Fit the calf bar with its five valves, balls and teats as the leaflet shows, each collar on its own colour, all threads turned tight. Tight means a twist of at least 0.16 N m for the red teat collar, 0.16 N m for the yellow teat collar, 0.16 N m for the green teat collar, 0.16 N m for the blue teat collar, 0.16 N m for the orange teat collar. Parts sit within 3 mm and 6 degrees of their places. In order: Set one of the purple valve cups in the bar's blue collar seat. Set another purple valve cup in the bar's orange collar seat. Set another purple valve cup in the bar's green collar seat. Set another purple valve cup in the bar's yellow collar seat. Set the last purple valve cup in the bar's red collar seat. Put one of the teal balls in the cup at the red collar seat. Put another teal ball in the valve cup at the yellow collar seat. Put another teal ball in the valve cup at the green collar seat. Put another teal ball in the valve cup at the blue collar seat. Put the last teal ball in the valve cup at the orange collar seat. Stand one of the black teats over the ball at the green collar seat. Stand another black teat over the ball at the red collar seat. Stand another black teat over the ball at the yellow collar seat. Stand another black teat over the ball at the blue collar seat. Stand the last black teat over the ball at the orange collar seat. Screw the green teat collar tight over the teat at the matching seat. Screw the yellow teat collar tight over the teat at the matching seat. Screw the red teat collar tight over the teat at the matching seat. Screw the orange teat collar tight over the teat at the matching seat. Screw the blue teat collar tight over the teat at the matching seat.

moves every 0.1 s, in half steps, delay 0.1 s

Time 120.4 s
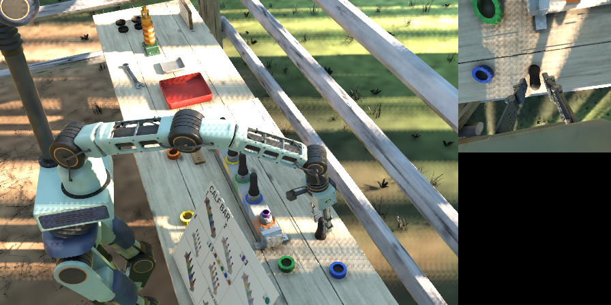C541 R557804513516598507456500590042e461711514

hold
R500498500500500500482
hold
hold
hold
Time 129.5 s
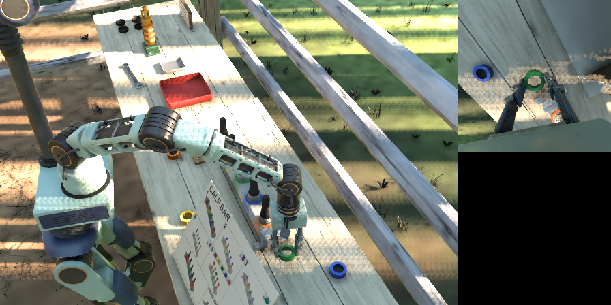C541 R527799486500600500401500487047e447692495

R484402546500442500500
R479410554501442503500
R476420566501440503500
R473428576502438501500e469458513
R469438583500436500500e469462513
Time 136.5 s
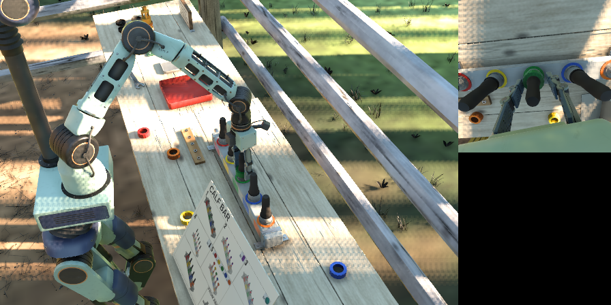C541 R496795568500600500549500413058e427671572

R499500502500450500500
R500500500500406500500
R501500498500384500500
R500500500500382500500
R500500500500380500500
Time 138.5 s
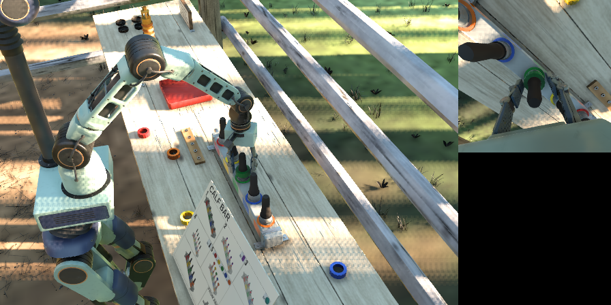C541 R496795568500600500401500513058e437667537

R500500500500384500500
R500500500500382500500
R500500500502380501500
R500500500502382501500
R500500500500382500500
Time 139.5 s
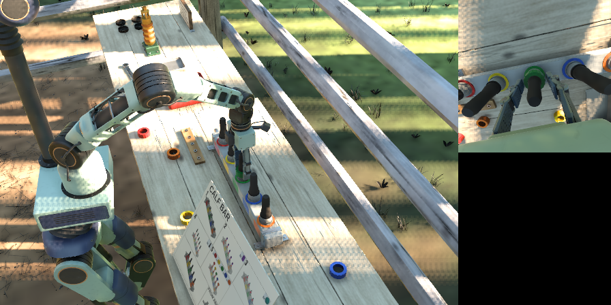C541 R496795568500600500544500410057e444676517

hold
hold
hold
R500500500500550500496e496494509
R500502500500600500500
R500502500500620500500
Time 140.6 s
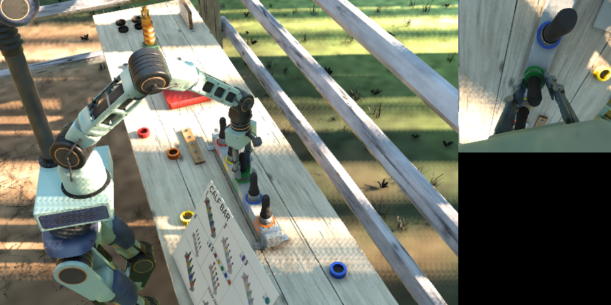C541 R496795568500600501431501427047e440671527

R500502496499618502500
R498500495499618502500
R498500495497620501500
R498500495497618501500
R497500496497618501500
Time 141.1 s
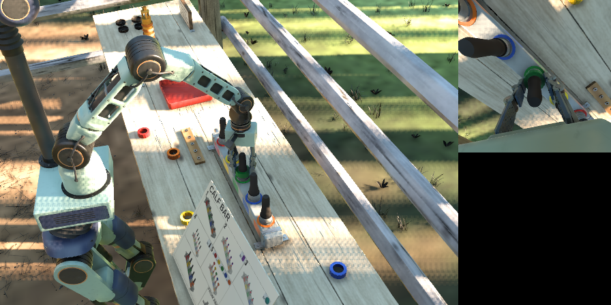C541 R497795568501600501409500541047e436667539

R496500496499618502500
R496500496499618502500
R496500496498618504500
R496500496498616504500
R496500496499620502500
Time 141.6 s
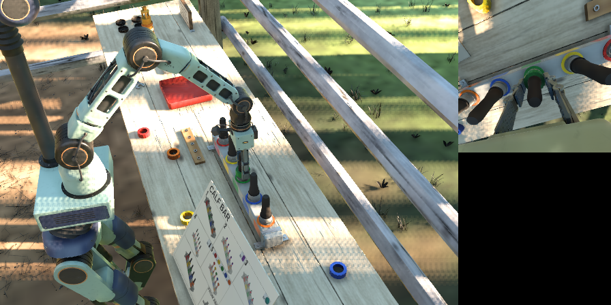C541 R497795568501600501486500599047e434666547

R495500497499620502500
R496500498499618502500
R496500498499620502500
R496500498499618502500
R496500498497618501500
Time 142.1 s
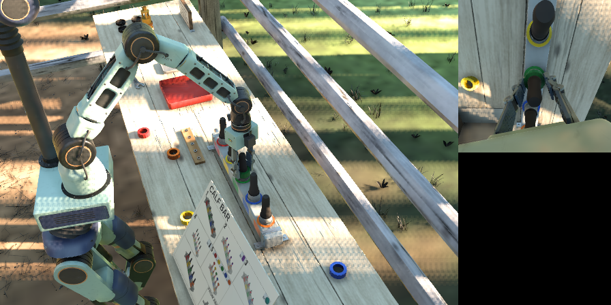C541 R497795568500600501589500545046e431668559

R498500499497618501500
R498500499499616502500
R498500499499616502500
R498500499497620501500
R501500498499610502511
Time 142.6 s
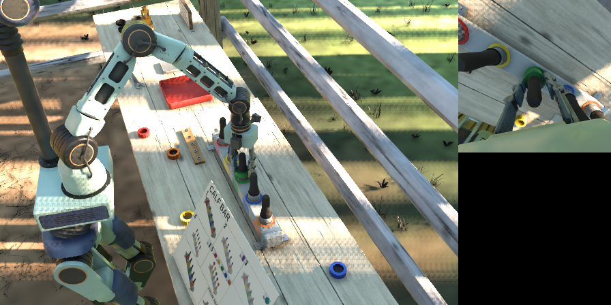C541 R496795568500600501586500449046e428670568

R501500498500570500500
hold
hold
R499500502499490502500
R500500500499450502500
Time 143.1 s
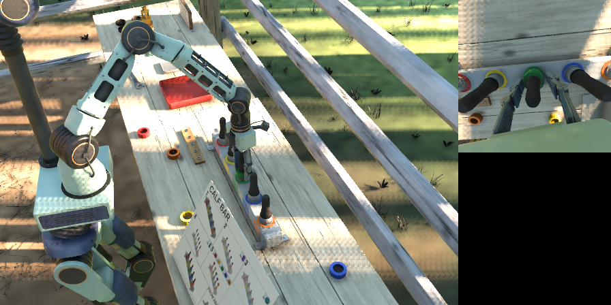C541 R496795568500600500548500412058e427672573

R500500500500406500500
R500500500500386500500
R500500500500382500500
R500500500500382500500
R500500500502382501500
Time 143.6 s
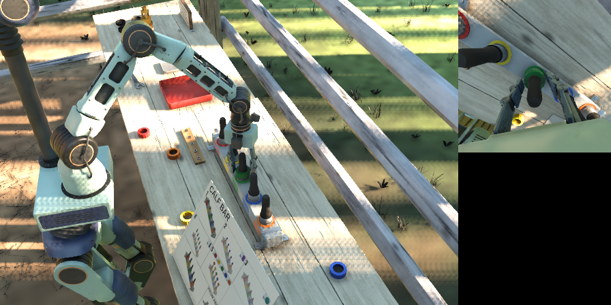C541 R496795568500600500597500475058e429669566

R500500500502382501500
R500500500500382500500
R500500500500382500500
R500500500502382501500
R500500500502382501500
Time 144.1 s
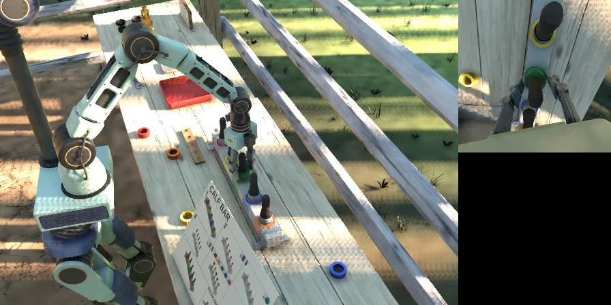C541 R496795568500600500564500577058e432667555

R500500500500382500500
R499500502500382500500
R500500500500382500500
R500500500500382500500
R498500499500380500500
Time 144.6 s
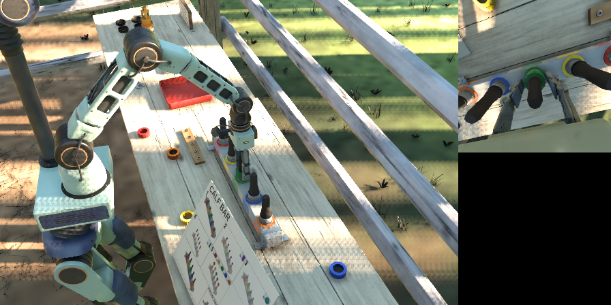C541 R496795568500600500460500591058e435667545

R498500499501380503500
R500500500501382503500
R502500501500382500500
R500500500501382498500
R497502501502382501500
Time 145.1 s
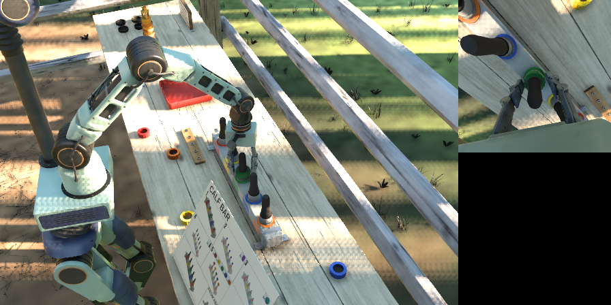C541 R496795568500600500400500503058e438668536

R500502500502380501500e516516454
R502500501500382500500
R500500500500382500500
R499500502500382500500
R500500500502382501500
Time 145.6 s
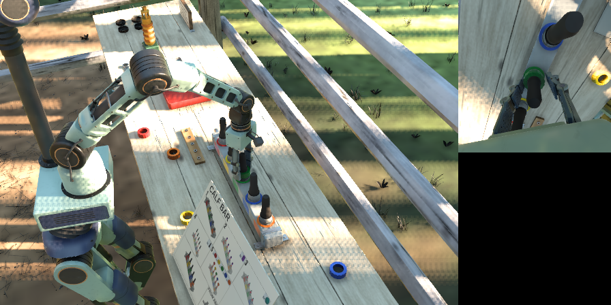C541 R496795568500600500465500406058e442673523

R500500500502382501500
R500500500502390501483
R500500500500432500500
R500500500501476498500
hold
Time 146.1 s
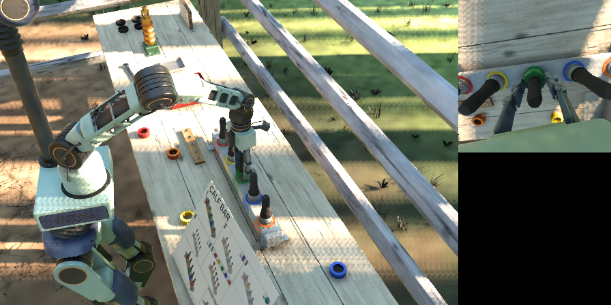C541 R496795568500600500548500412047e444677516

R500502500500500500500
R500502500499500502493
R500502500500500500504
hold
hold
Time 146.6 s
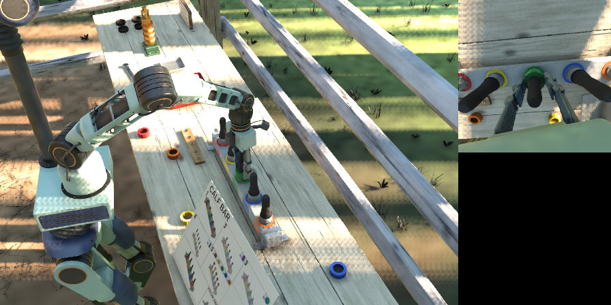C541 R496795568500600500549500413047e444677516

hold
hold
R500502500500548500500
R500502500500594500500
R500502500499612502500
R498502499500612500500
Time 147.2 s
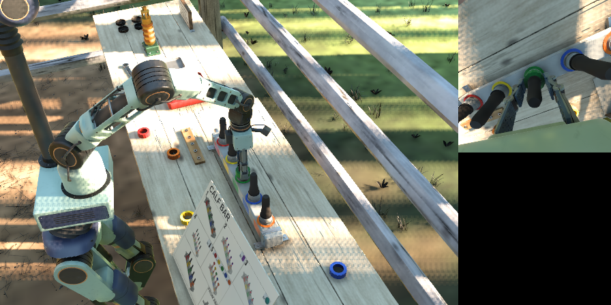C541 R496795568500600500506500400047e443675519

R498502499500612500500
R499502497499612502500
R499502497499610502500
R499502497497610501500
R499502497497610501500
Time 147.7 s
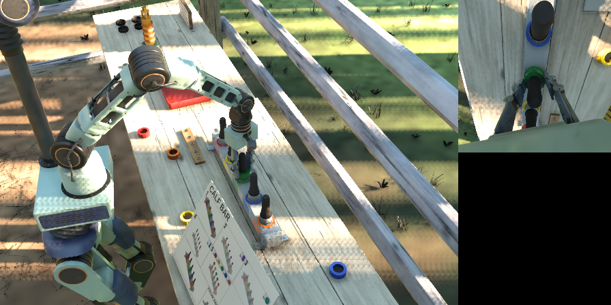C541 R496795568500600501417501445047e440671528

R499502497497612501500
R497502496497610501500
R497502496499612502500
R497502496499610502500
R497502496499612502500
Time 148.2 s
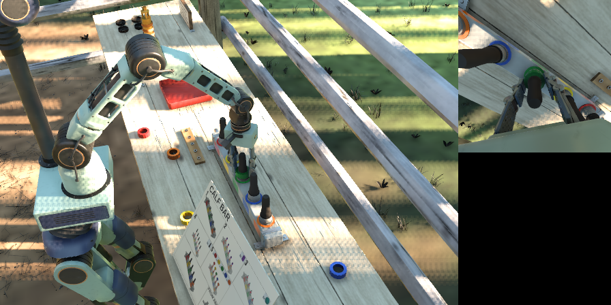C541 R497795568501600501411500545047e437668538

R497502496499612502500
R497502496499610502500
R497502496499610502500
R497502496499610502500
R497502496499610502500
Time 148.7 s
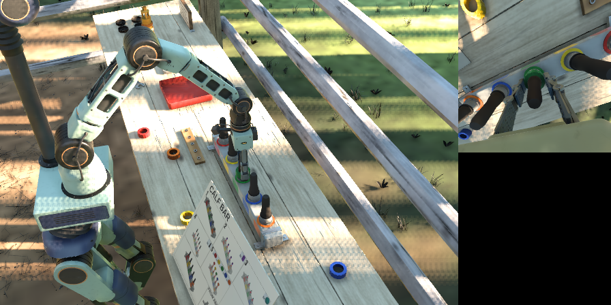C541 R497796568501600500494500600047e434667548

R497502496499612502500
R496502498499610502500e494502526
R496502498500610500500
R496502498500612500500
R496502498500612500500
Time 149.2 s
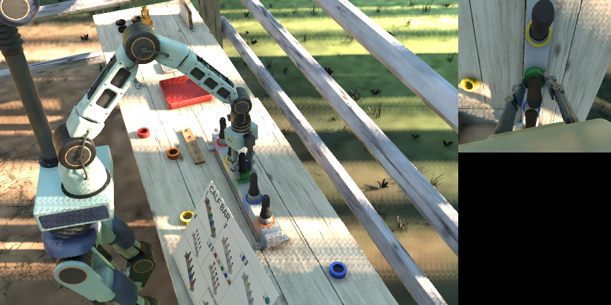C541 R497796568500600500584500555047e432667556

R498502499500610500500
R498502499500610500500
R498502499500610500500
R499502497499608502500
R499500497497596501500
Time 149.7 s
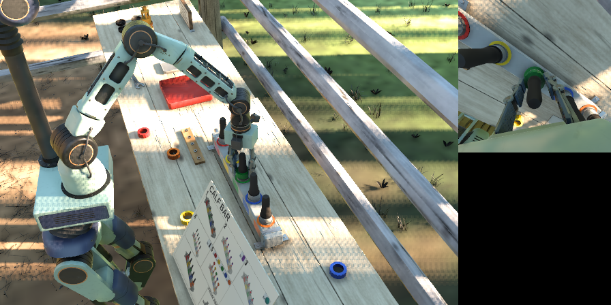C541 R496796568500600501585500447047e429670568

R501500498497582501500
R501500498500574500500
R501500498500570500500
R501500498500560500500
R502500496500550500500
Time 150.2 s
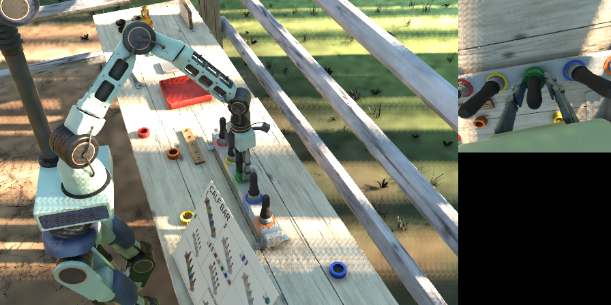C541 R496796568500600500537500407047e427672573

R502500496500534500500
R500500500500488500500
hold
hold
hold
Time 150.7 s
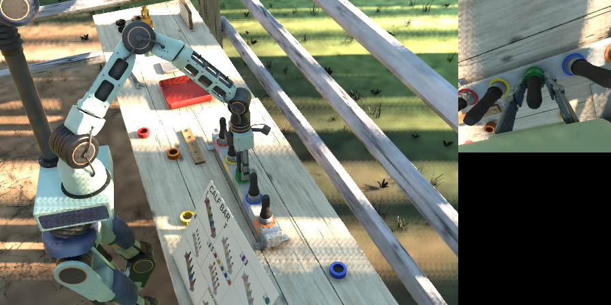C541 R496796568500600500528500404047e427673575

hold
R500500500500498500511
hold
hold
R500500500
R500494500
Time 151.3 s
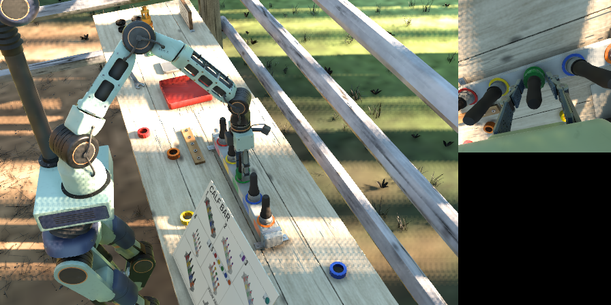C541 R496796568500600500528500404058e427673575

R500476500
R500452500
R500424500
R498408499500494500508
R493406496500478500500
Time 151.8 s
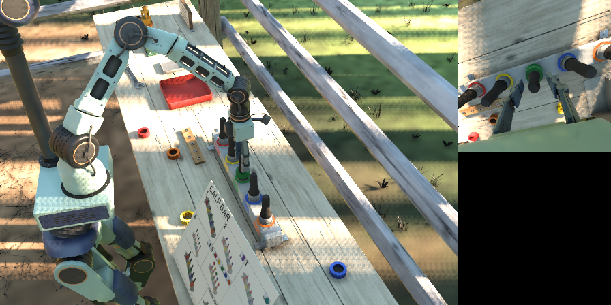C541 R496783568500600501529500404058e422668573

R484416487499458502500
R463448470499432502500
R446480460500412500500
R443502458500406500500
R446514461499404502500
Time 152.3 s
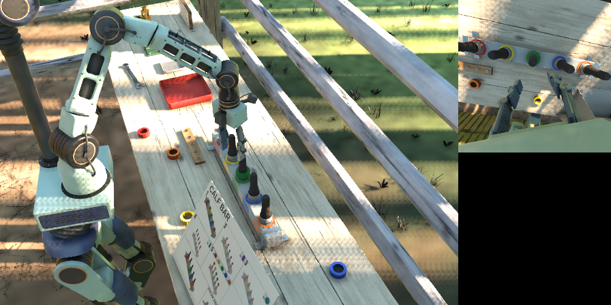C541 R487768561501600501577500436066e411656561

R451522464499404502500
R453526465499404502500
R456528467500404500500
R458530468500402500500
R458532468499402502500
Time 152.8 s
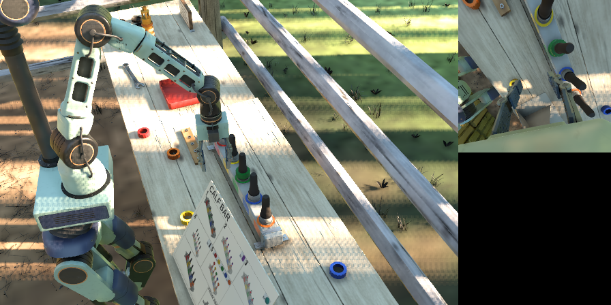C541 R474775552501600500598499522066e406650549

R459534470499404502500
R461536471500404500500
R461538471500404500500
R461542471499402502500
R463544472500404500500
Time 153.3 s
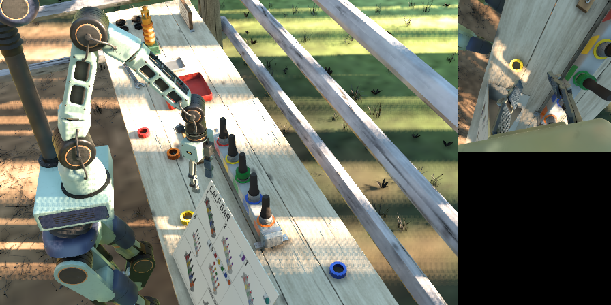C541 R462786543500600500533500594066e406649542

R462548469500404500500
R462550469500406500500
R461556471499406502500
R465554476500420500500
R475542483500452500500
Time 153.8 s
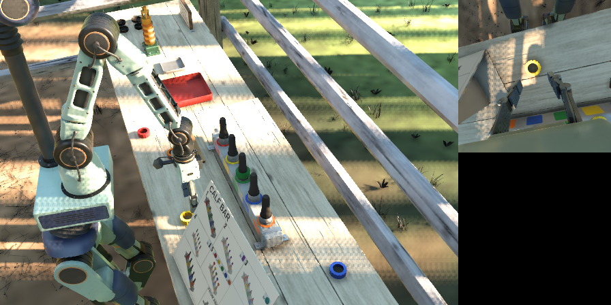C541 R453799536500600500456500590066e411651537

R486528488500482500500
R496516496500494500500
R498508499
hold
hold
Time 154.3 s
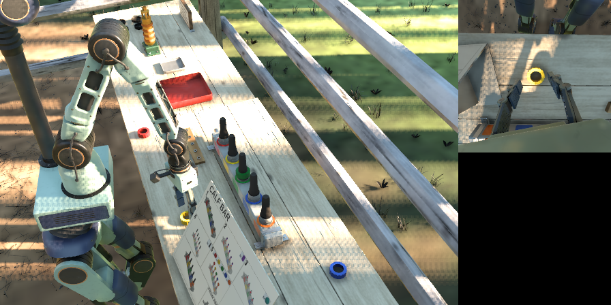C541 R450805534500600500443500582066e417653534

R501512503499502502500
R499528506499504502500
R500536504
R499532502
R500522500
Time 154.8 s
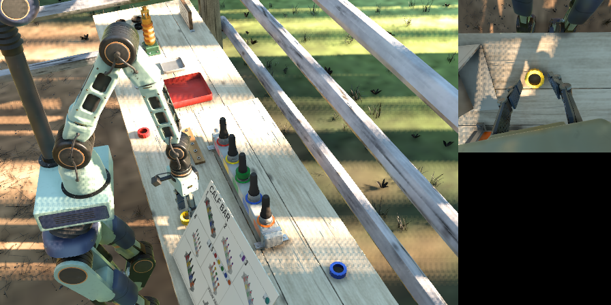C541 R450812534499600500444500583066e425658535

R500514500
hold
R500502500
R500500500500500500477
hold
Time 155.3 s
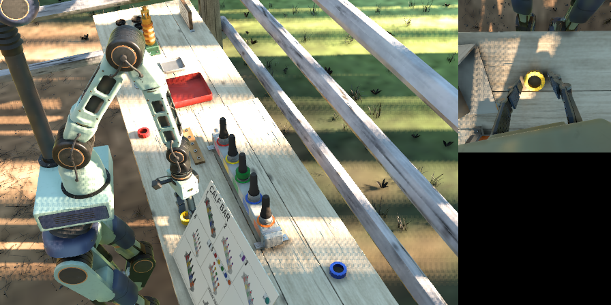C541 R450814535499600500444500583066e427659535

hold
hold
hold
hold
R500500500500500500495
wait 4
R503480504500488500500
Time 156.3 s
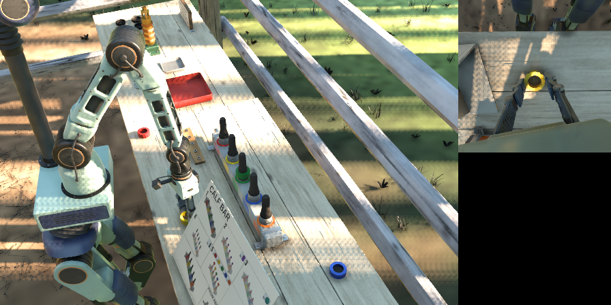C541 R450814535499600500444500583047e427659535

R507458508500472500500
R515438523500444500500
R525426539500420500500
R530426547500408500500
R534434548502402501500
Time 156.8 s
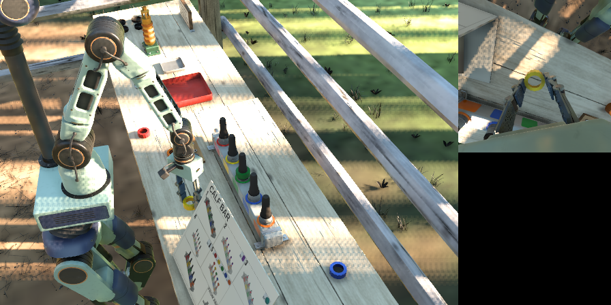C541 R454799541500600499412500548047e415652535

R533442550502402501500
R533446550502404501500
R534450553500402500500
R536454554500402500500e497500505
R536456554502402501500e504502504
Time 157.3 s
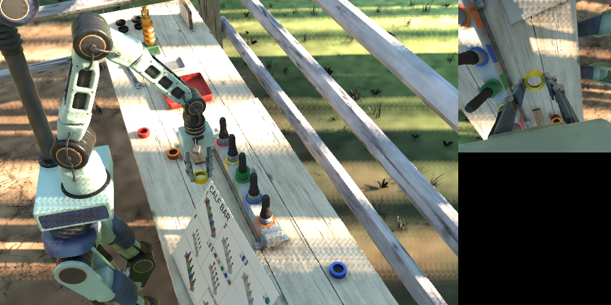C541 R464782556500600499414499450047e407649533

R536460554502404501500
R537462555502404501500
R537464559502402501500
R540466563503402499500
R544466565503402499500
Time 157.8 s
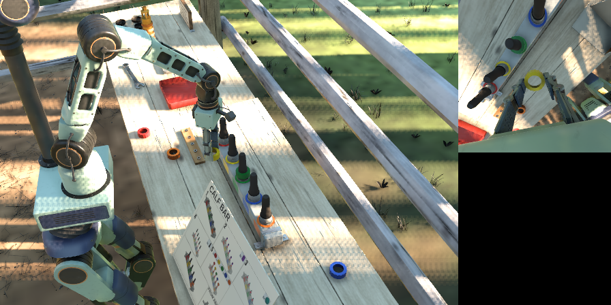C541 R473772570499600499479499402047e412651534

R547470571502404501500
R550476574500406500500
R545486570501420498500
R538496562503440499500e559540498
R525504539503468499500e549536491
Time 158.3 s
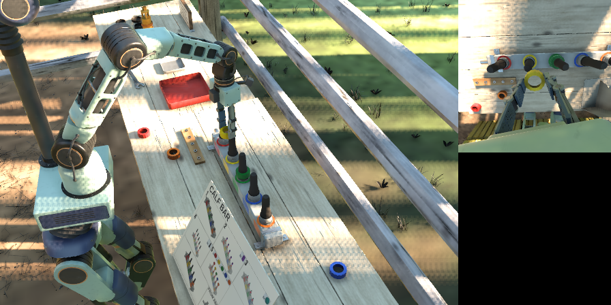C541 R485766589500600499558500419047e425658535

R513510518e529522492
R504508506e515512492
R501506503e508506493
Re504504496
R500500500500500500500
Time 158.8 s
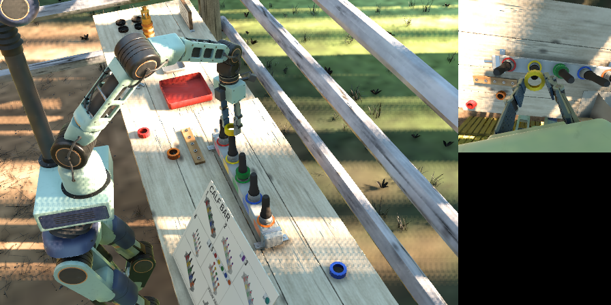C541 R488768593500600500565500424047e433664533

hold
hold
R498518499e513508493
R496538498e522518487
R496560498e528526494
R498570499
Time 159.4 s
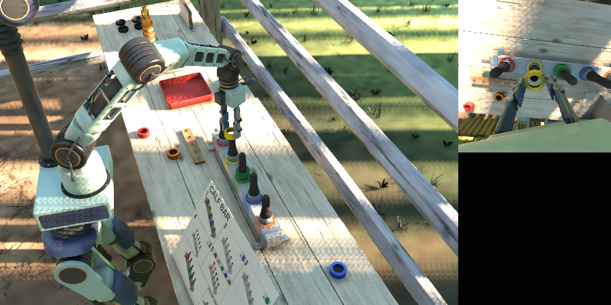C541 R488773593500600500565500424047e436666532

R500570500
R500562500
R499544502
R498528499
R500522500
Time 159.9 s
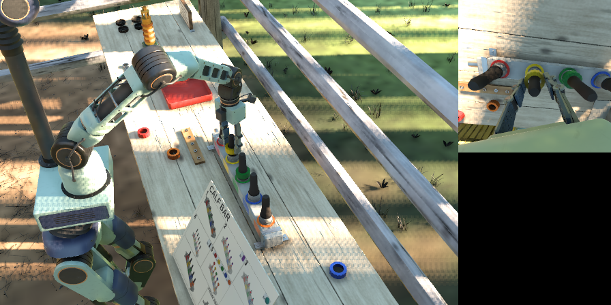C541 R488789593500600500565500424047e443673533

R500520500
R500518500
R498514499
hold
R496508498
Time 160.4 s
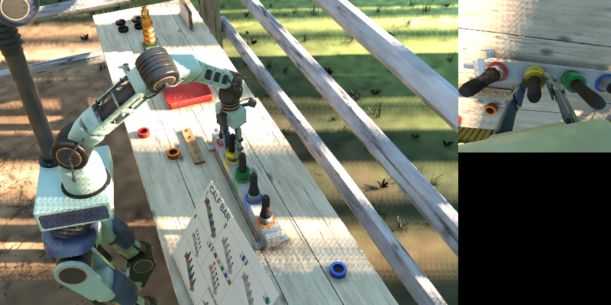C541 R488793593500600501565500424047e444675534

hold
hold
hold
R496508498497548501500
R496508498497598501500
R496508498497618501500
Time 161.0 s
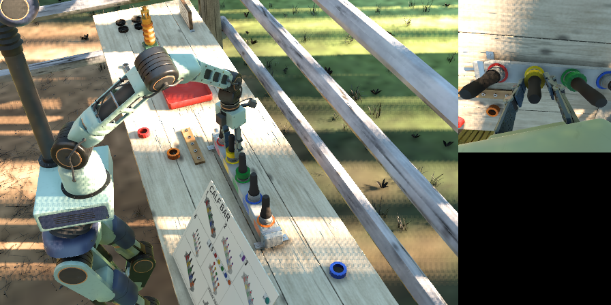C541 R488793593500600501554500416047e444674535

R496508498497620501500
R496506498499622502500
R496506498499620502500
R496506498497620501500
R496506498497622501500
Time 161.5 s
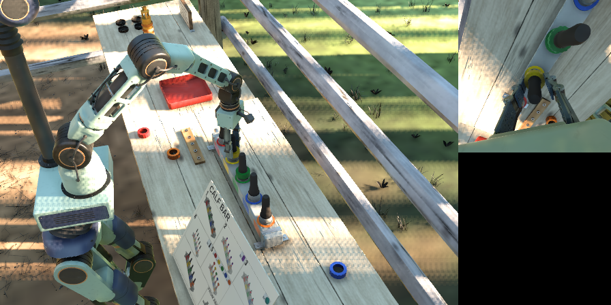C541 R488793593500600501449501414047e438670544

R496506498499620502500
R496506498499622502500
R496506498499620502500
R497506496497620501500
R497506496497620501500
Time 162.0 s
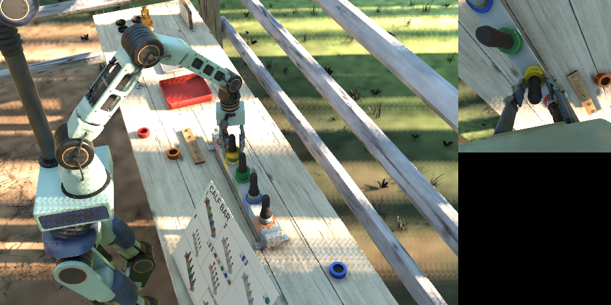C541 R488793593501600501400501510047e433667553

R497506496499622502500
R497506496499622502500
R497506496499620502500
R497506496499620502500
R497506496499622502500
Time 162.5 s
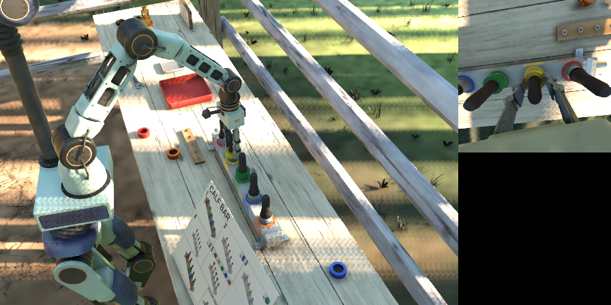C541 R488793593500600500476500597047e427667564

R497506496499622502500
R497506496500620500500
R497506496498620499500
R497506496497620501500
R498506495499620502500
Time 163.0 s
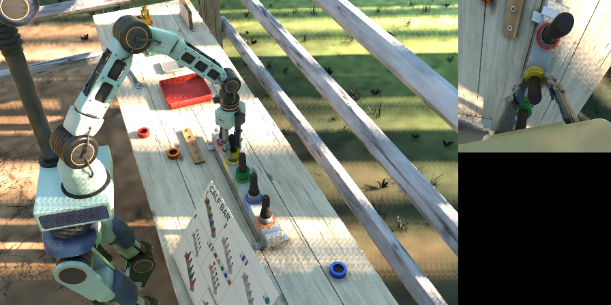C541 R488793593500600500578500563047e423668573

R498506495500618500500
R498506495497620501500
R498506495497622501500
R498504495497620501500
R498504495497610501511
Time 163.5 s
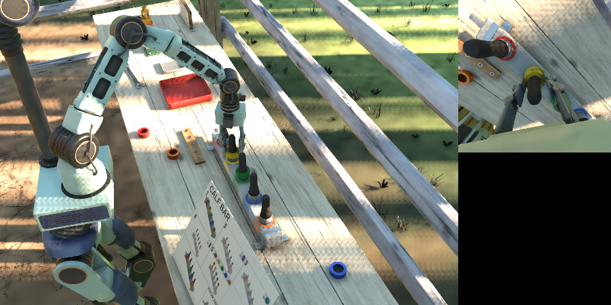C541 R488794593500600501591500458047e418672582

R498504495497570501500
hold
R502500501500504500500
R499500502500492500500
R499500502500450500500
